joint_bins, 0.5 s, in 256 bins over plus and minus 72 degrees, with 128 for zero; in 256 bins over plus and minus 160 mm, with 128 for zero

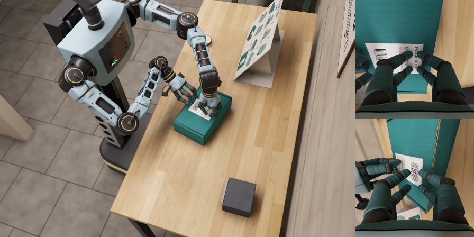R joints 50 10 -82 111 4 -108 -92, 445 24 907, 73 -10 -68, -67 9 -73, 15, tips 19 -16 131, 19 15 131, -19 16 131, -19 -16 131. L joints 81 6 -87 59 81 -87 -134, 547 8 895, 1 0 -100, 99 -13 1, 8, tips 19 12 131, 19 -12 131, -19 -12 131, -19 12 131. Torso joints 688. Base. Camera 894 -734 2119, -32 44 -84, 89 45 -10

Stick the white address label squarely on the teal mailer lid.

155 122 107 140 157 115 161 53 128 125 128 128 131 128 128 131 128 128 126 128 129 139 129 153 128 124 142 23 128 126 127 128 128 128 128 128 128 128 126 127 128 128 128 128
